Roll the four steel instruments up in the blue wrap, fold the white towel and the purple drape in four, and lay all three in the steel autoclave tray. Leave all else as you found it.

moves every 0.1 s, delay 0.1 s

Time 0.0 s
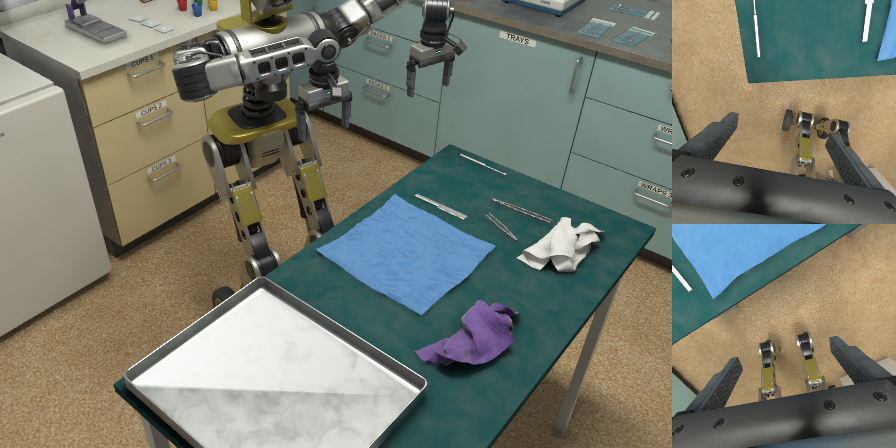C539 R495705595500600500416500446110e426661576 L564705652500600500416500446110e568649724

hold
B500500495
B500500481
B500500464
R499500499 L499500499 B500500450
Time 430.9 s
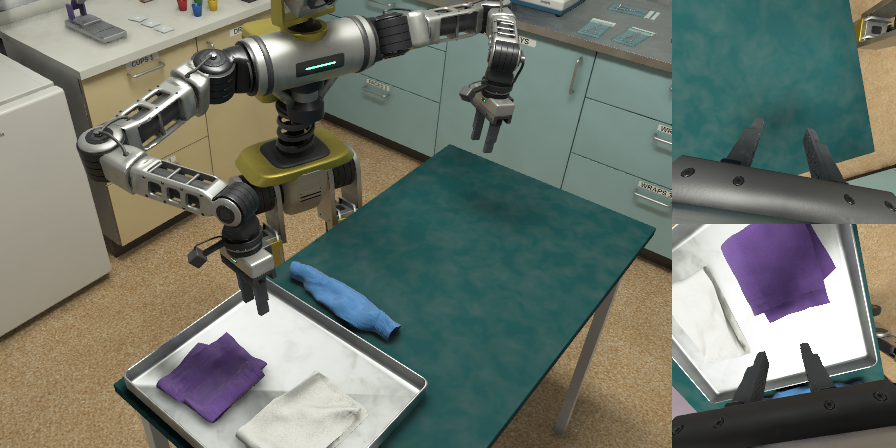C539 R465720464510599491438513577040e397664504 L587705581491599496471501596051e600655656

R525500496500495500500 B498500476
R525500497500495500500 B498500476
R525500497499495500500 B498500475
R525500497499495500500 B498501475
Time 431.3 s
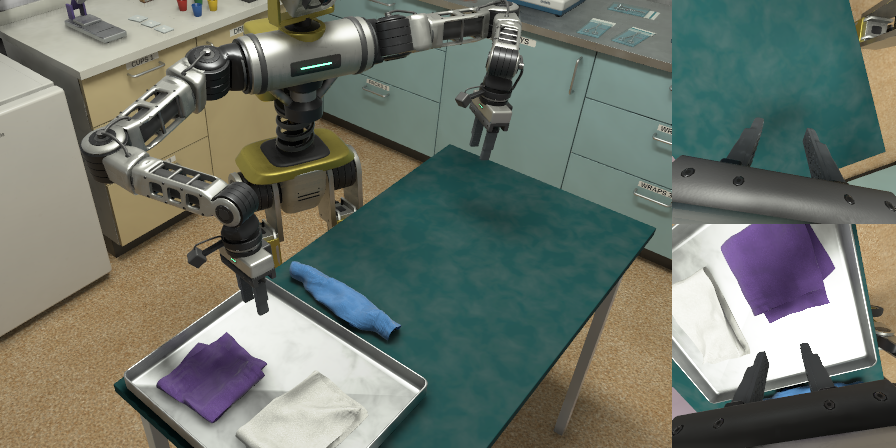C539 R465720464510599491438513577040e398665506 L584705574490599497479501598051e603655647

R525500497500495499500 B498501476
R525500497500495499500 B498500476
R524500496500496500500 L499500500 B498499476
R523500496500496500500 B498500476
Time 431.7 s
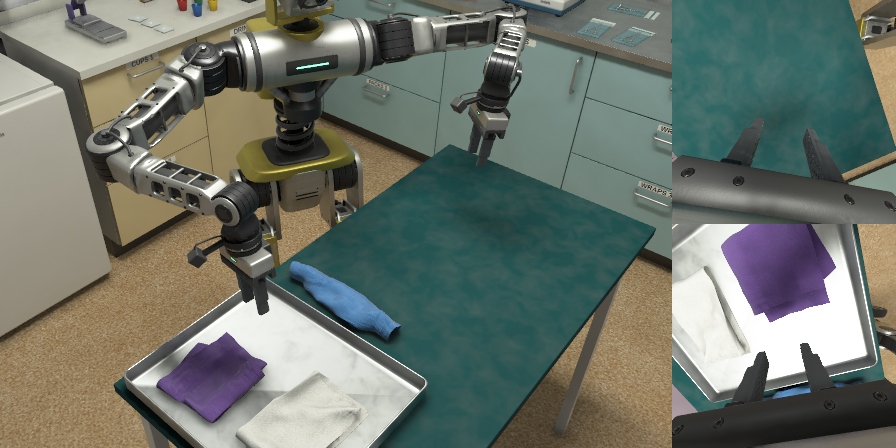C539 R465720464510599491438514577040e399667509 L581705566490599498487501599051e606655636

R524500497500495500500 L500500500 B498500477
R525500497500495500500 B498500477
R524500497500495500500 B498500477
R523500497500495500500 L500500500 B498500477
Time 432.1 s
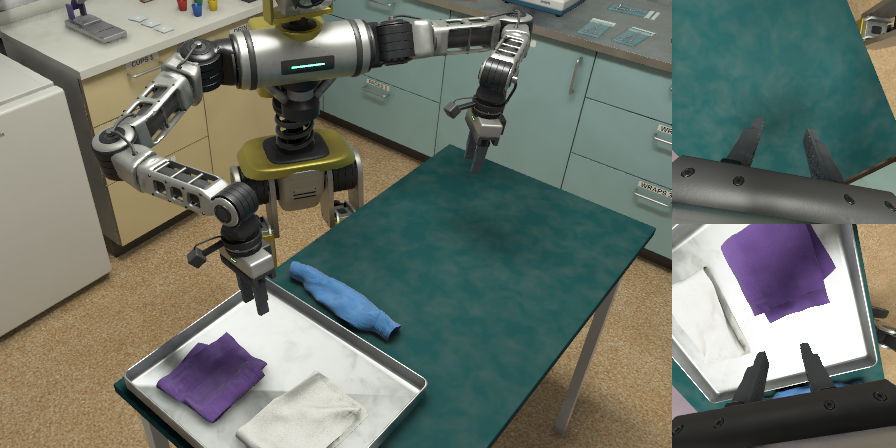C539 R465720464510599491438513577040e401667512 L577705559490599499494501600051e608655628

R523500497500496500500 L501500501 B498500478
R523500497499496500500 B499500479
R523500497499496500500 L500500501 B499500479
R522500497500496500500 L500500501 B498500479
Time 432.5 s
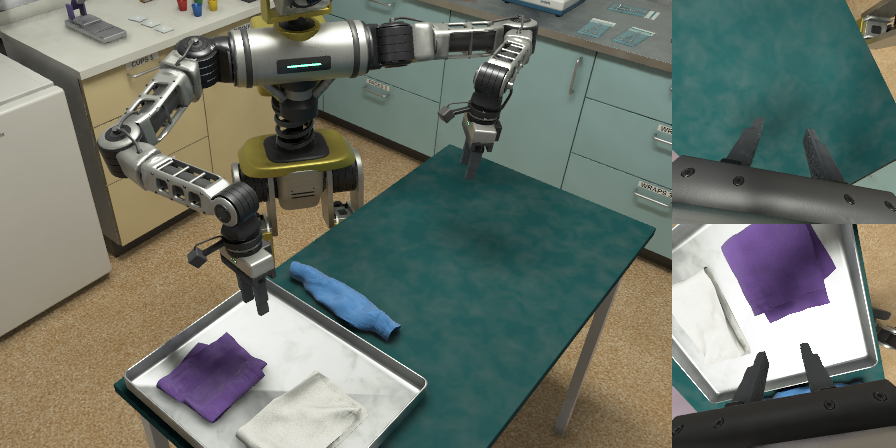C539 R466720464510599490438514577040e403668514 L574705554490599499500501600051e608655622

R521500498500496500500 B498500480
R521499498500496500500 L501500501 B498500481
R520500497500495500500 B498500481
R519500497500496500500 L501500501 B499500482
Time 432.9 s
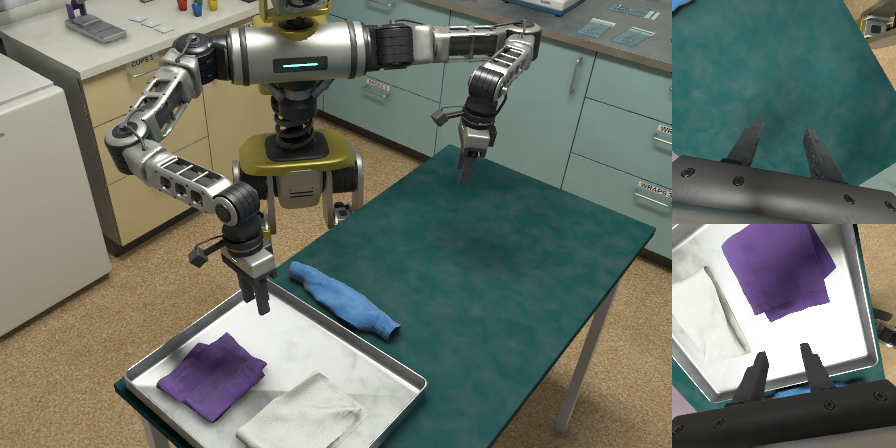C539 R466720464510599491437513577040e406667517 L570705549490599500507501600051e609655613

R519500498500496500500 L500500501500499500500 B499500482
R519500498500496500500 L500500501 B499500483
R518500498500497500500 L501500501 B498500484
R517500498500497499500 L501500501 B499500485
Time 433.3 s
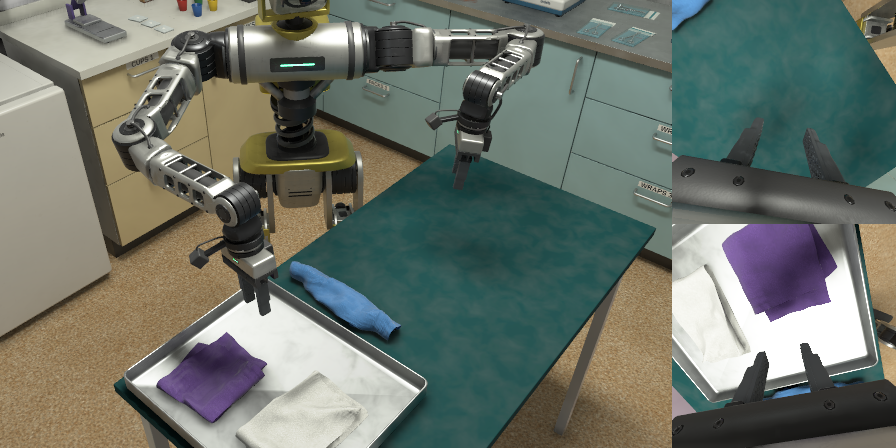C539 R466720464510599491437513577040e409667520 L567705545490599500512501599051e609656608

R516500498500497499500 L501500501 B499500486
R516500497499497500500 L501500501 B499500486
R515500498499497500500 B499500487
R514500499500497500500 L500500501500499500500 B499500488
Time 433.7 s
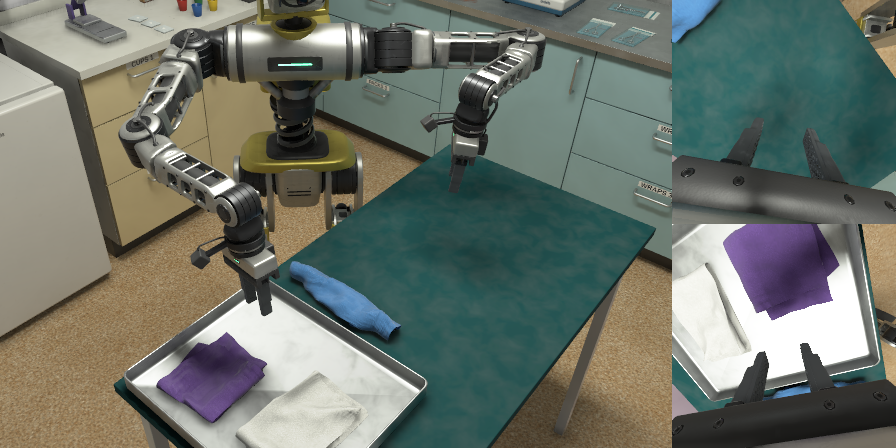C539 R467720464510599490437514576040e412667522 L565705542490599501516501599051e609656603

R514500498500497500500 L501500501 B499500489
R512500498500498500500 L501500502 B499500490
R511499499500498500500 L501500502 B499500491
R511499499500498500500 L501500501 B499500491
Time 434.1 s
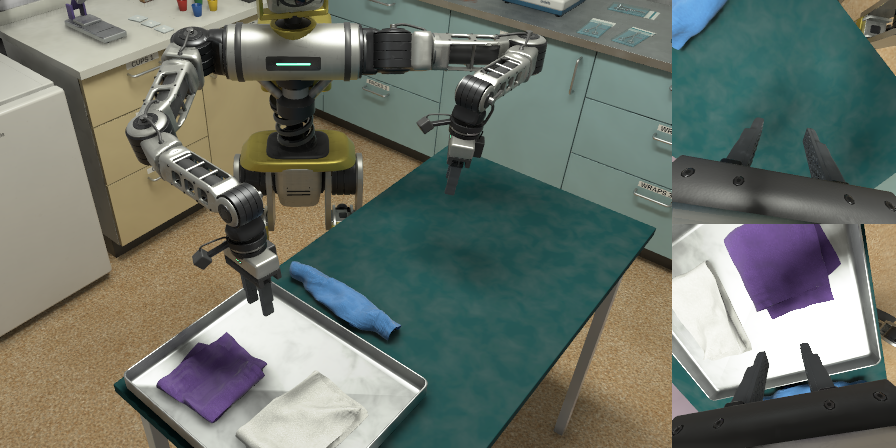C539 R468720464510599491436514576040e415666523 L563705541490599501518501598051e608656600

R509500499500498500500 L501500501 B499500492
R508500499 L501500501500499500500 B500500493
R508500499500499500500 L501500501 B500500495
R508500499500498500500 L501500501 B500500496
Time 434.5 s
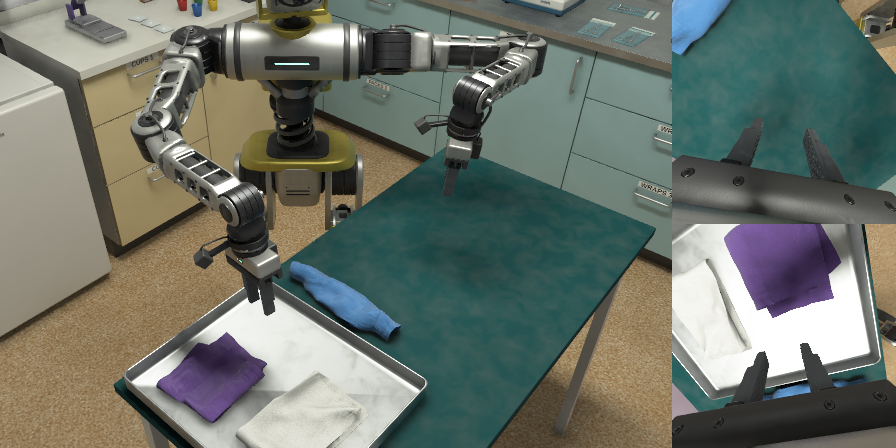C539 R469720464510599491436513576040e417666525 L562705540490599501520501598051e608657598

R506500500 L501500502 B499500496
R504500500 B499500497
R504500500 L501500501500499500500 B500500498
R504500499500499500500 L502500501
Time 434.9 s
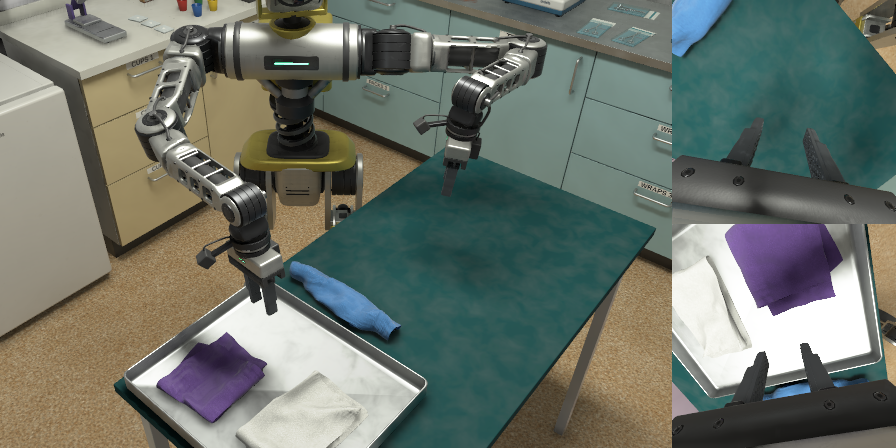C539 R470720464510599491436514576040e419666525 L562705540490599501520501598051e608657598

hold
R501500500 L500500501
hold
hold
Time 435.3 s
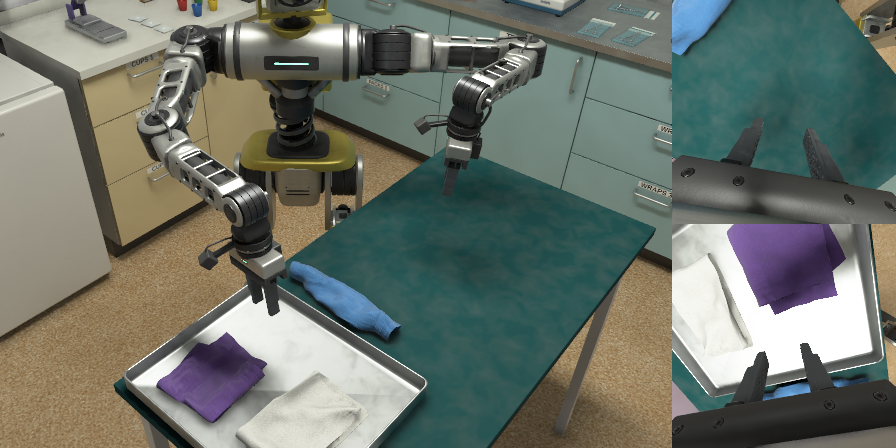C539 R470720464510599491435514575040e419666525 L562705540490599501520501598051e608657599

R502502509501507500503 L495505490500502500500
R504504518501513500505 L489509480500505499503
R505506520501515500500 L487511477500506499500
R505506519502515500500 L487511477499505499500
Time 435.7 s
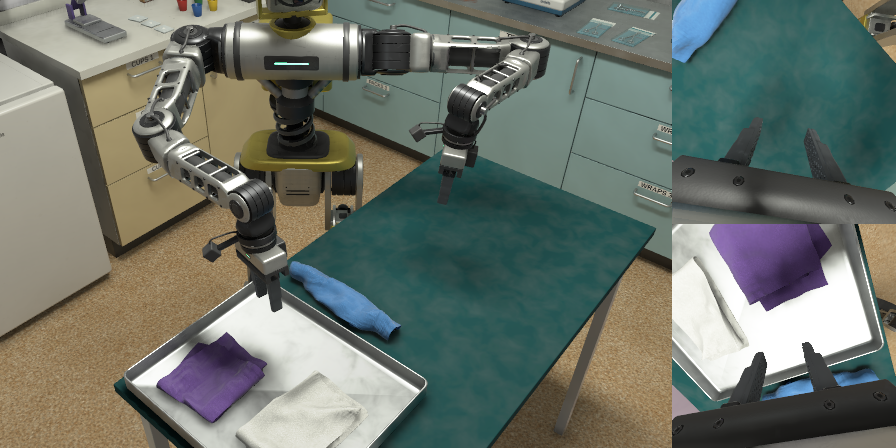C539 R472722470509599491448513584045e415667526 L558708533491600502526500597054e607653589

R505505520502515501500 L488511478499505499500
R505505521502515501505 L488510478499506499503
R505506520502516500500 L488510477499506499500
R505505520502516500500 L487511477499505499500
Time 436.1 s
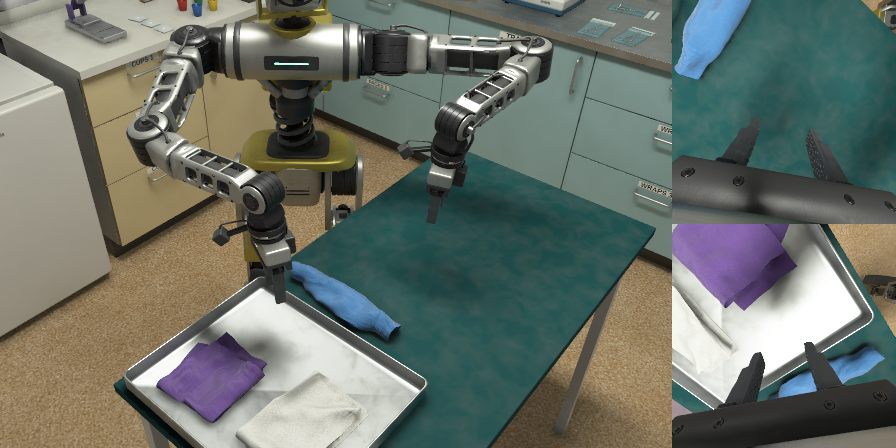C539 R474724478506599492466510594050e413669526 L553713524493600502533501594057e605650579

R505505520502515500500 L487511478499505499500
R505505520502515500505 L488510478499506499504e488493473
R505505520502515500500 L488510477499506499500
R505505520502515500500 L488510477500505499500
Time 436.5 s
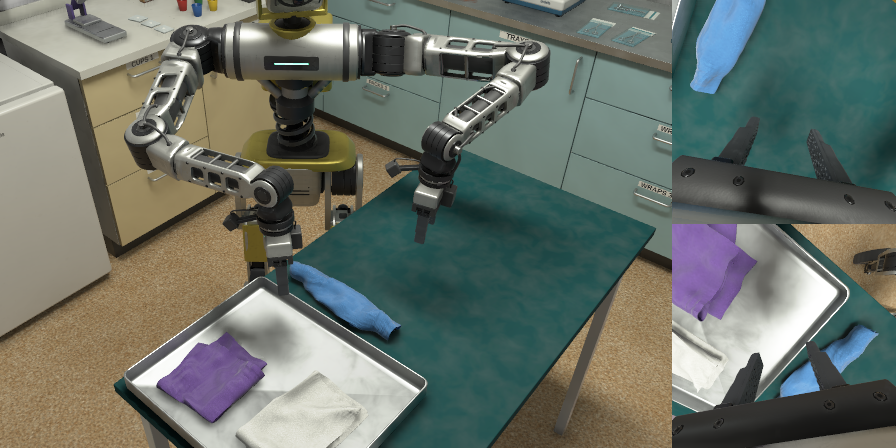C539 R477726488505600493492507599055e411672527 L547718513495600501542501591061e598647563

R505506520502516501500 L488511478500505499500
R505506520502516501505 L487511478499505499504
R506505520501515500500 L487511478499505499500
R506505520501515500500 L488510477499506499500
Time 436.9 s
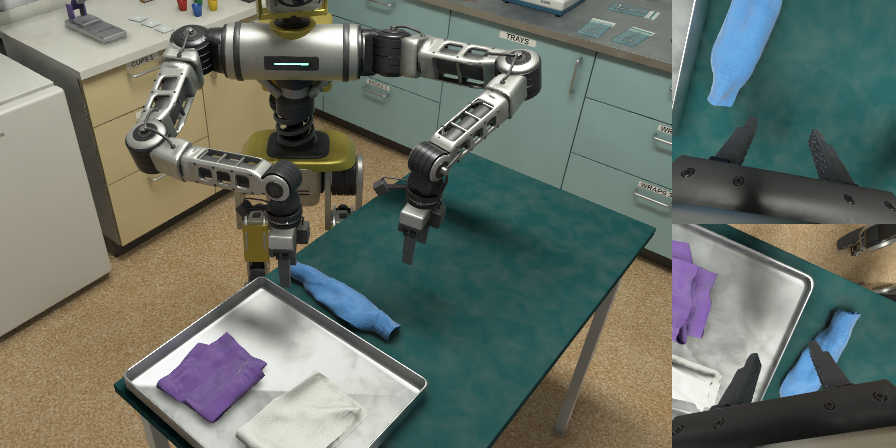C539 R479729497502600494516505599060e411675528 L541723503496600502549500587065e591647552

R505505520502515500500 L488510477499506499500
R505505520502515500505 L488511478499505499503
R505505520502515500500 L487511478499505499500e481502481
R505505520502515501500 L487510478499506499500
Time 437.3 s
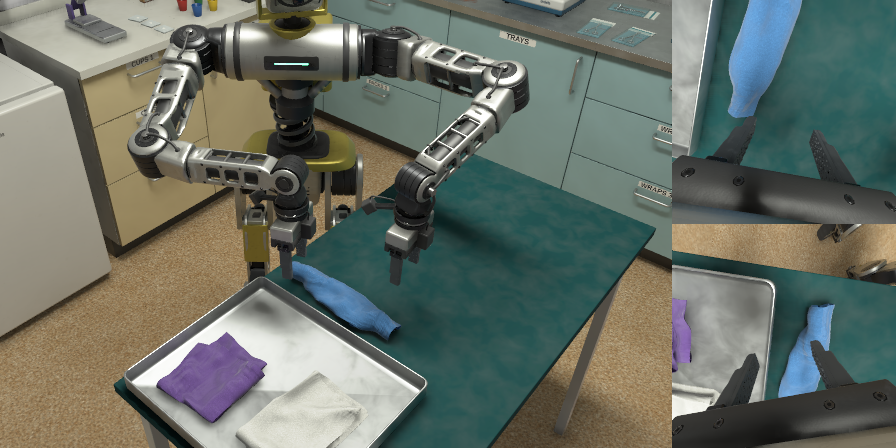C539 R482731506501600497539503592065e412678529 L535728493498600501556500583068e583649542

R505505520502516501500 L488510478499506499500
R506505520502516500505 L488511478500505499504
R506505520502515500500 L488511477499505499500
R505505519501514500500 L488510479499505499500
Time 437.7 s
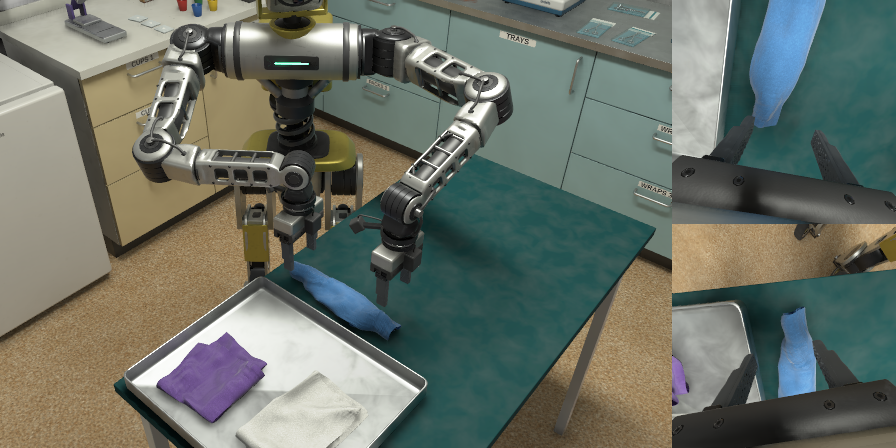C539 R484733515500600499560501580070e414682530 L529733483500600500563500577072e573653535

R503503512501508500500 L493506488
L498501496
R500500500
R500500500500500500500
L500500500
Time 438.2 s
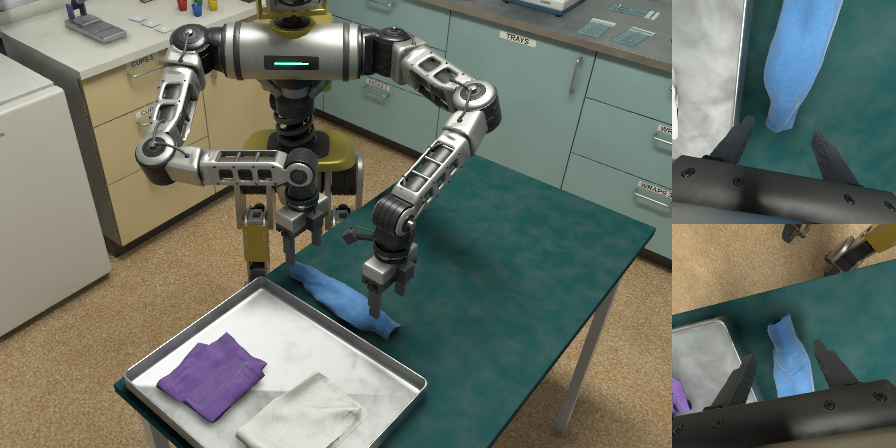C539 R485734518500600500565500576070e414683530 L528734480500600500565500576072e570654533

R500502500 L500501500
R500509500 L500509500500501500500
R499517500 L500517500
R499520500 L500521500e496509498
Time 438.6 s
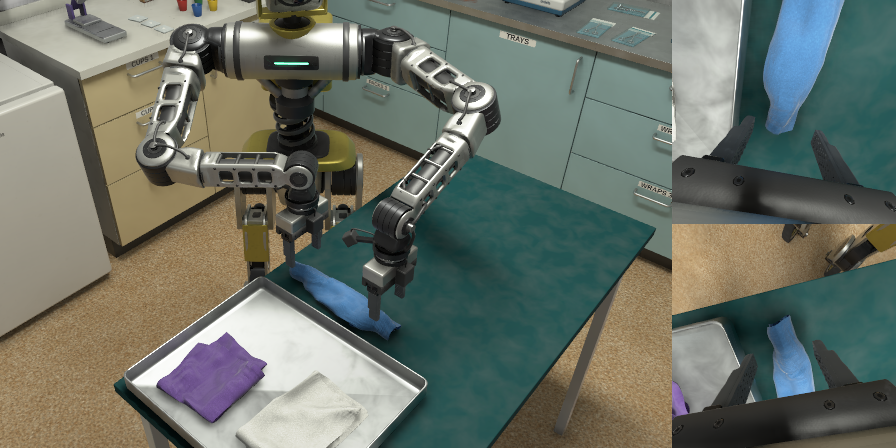C539 R485738518500600500565500576070e414685531 L528738480500600500566500575072e569656533

R499520500500501500497 L499520500500500501497e496508498
R500519500 L499518500e495507498
R500517500e501506506 L500517501e497508498
R500514500 L500515501499500500500
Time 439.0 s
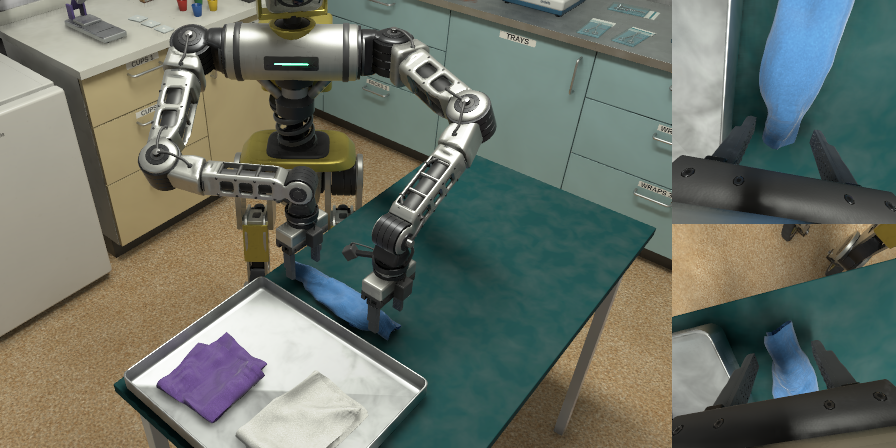C539 R485745518500600500566500575067e414688532 L527745480499600500566500575069e567659532

R499512500 L500512501
R500508499 L499507499
R500507500 L500507500
R500506501 L500507500
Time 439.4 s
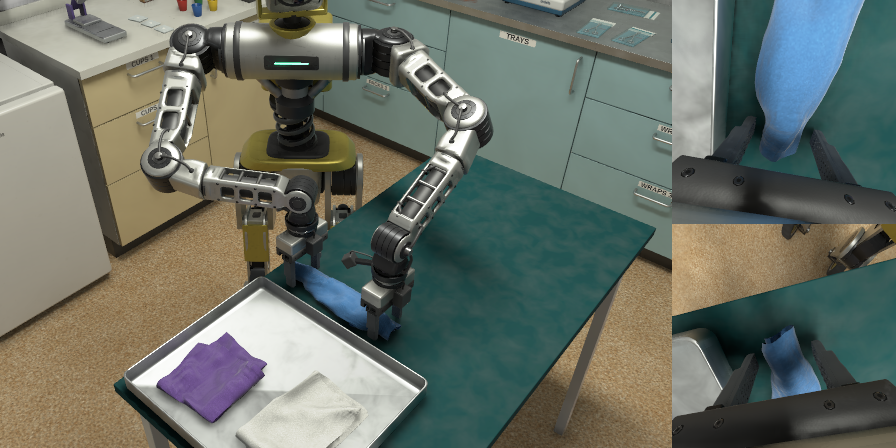C539 R485751518500600500566500575067e414690534 L527751480499600500566501575069e566663531

R500506501 L500506500
L500503500
hold
hold
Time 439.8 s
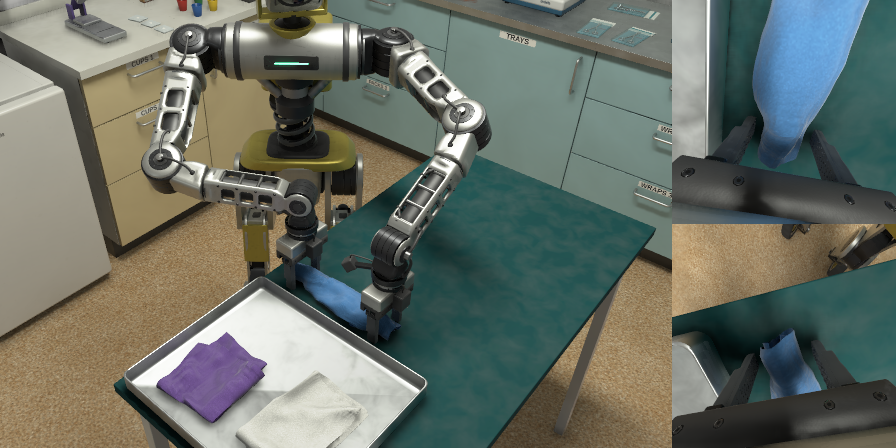C539 R484752518500600500566500575067e414691534 L527752480499600500566501575069e566664531

R501500499500500500494 L500500500500500500494
hold
R500500500500500500494
L500500500500500500494
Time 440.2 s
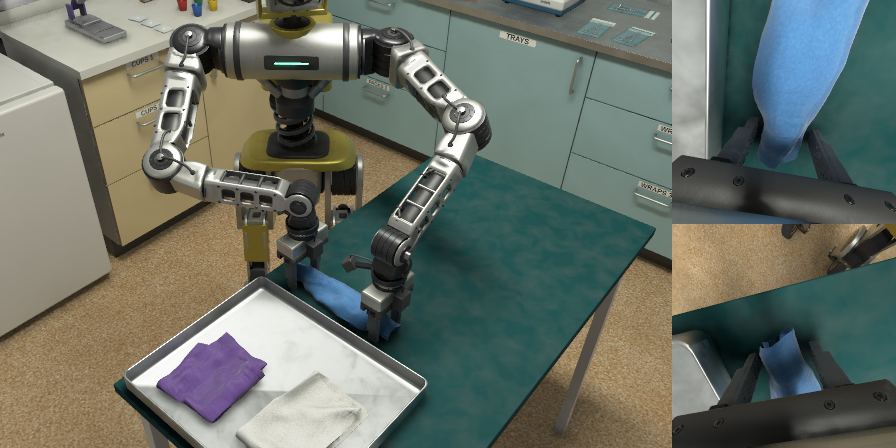C539 R485752518500600500566500575055e415691534 L527752480499600500566501575063e566664531

R500500500500500500497
R500500500 L500500500500500500495
hold
hold
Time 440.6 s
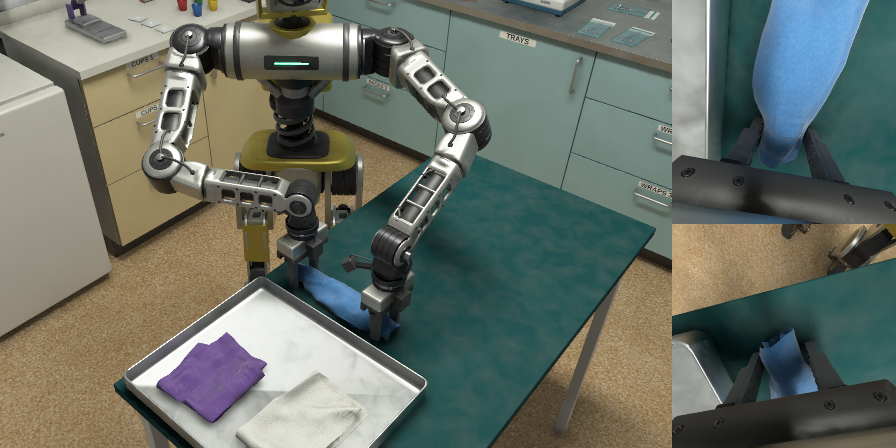C539 R485752518500600500566500575052e415691534 L527752480499600500566501575052e566664531

R500500500500500500494 L500500500500500500494
hold
R500500500500500500494 L500500500500500500494
hold
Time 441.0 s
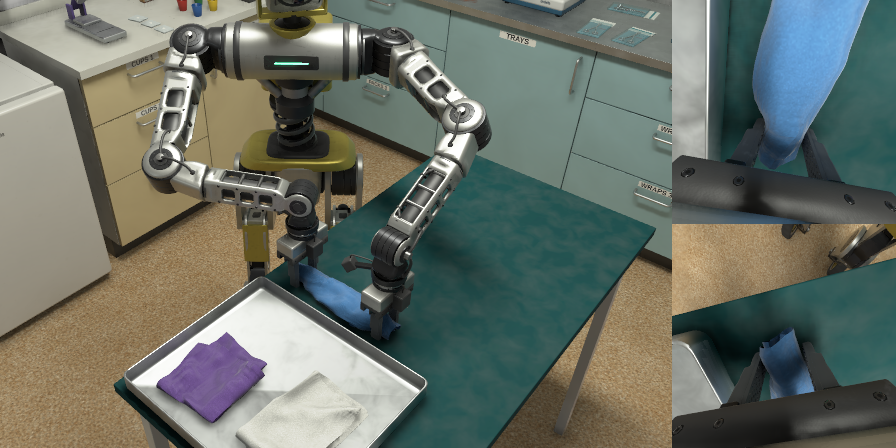C539 R485752518500600500566500575040e415691534 L527752480499600500566501575040e566664531

L500500500500500500497
hold
hold
hold
R500500500500500500494 L500500500500500500494
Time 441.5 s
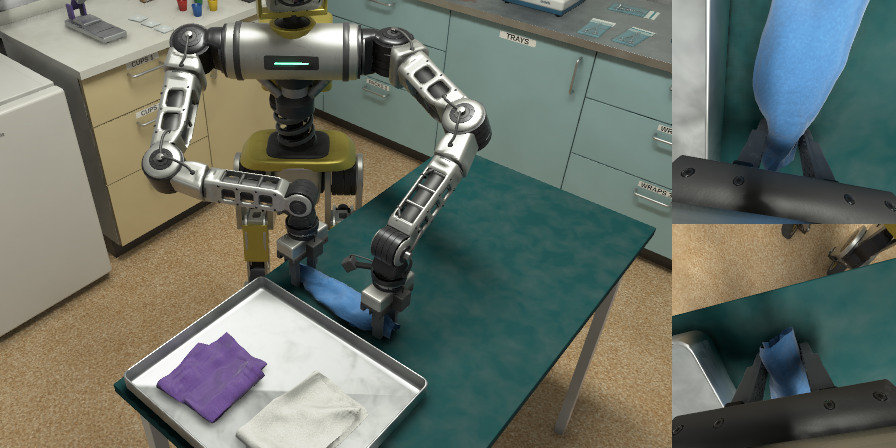C539 R485752518500600500566500575040e415691534 L527752480499600500566501575037e566664531

hold
R500500500500500500494 L500500500500500500494
hold
R500500500500500500496
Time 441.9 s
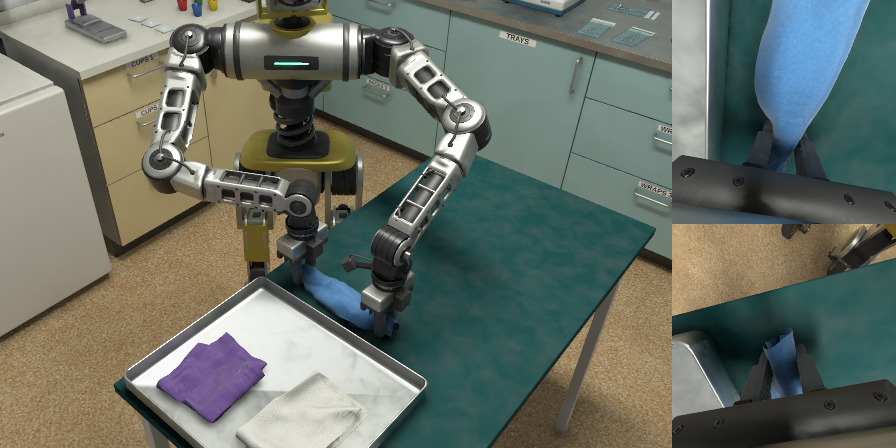C539 R485752518500600500566500575029e415691534 L527752480499600500566501575025e566664531

hold
hold
hold
R500500500500500500494 L500500500500500500494
hold
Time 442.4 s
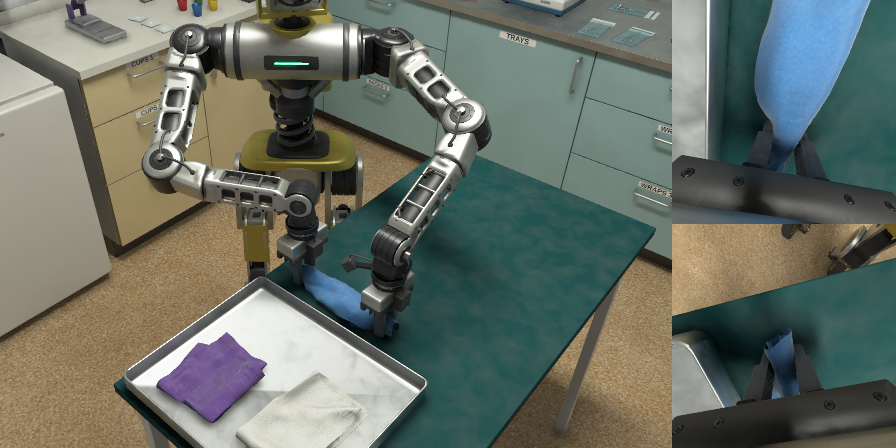C539 R485752518500600500566500575019e415691534 L527752480499600500566501575019e566664531

R500500500500500500494 L500500500500500500494
hold
hold
hold
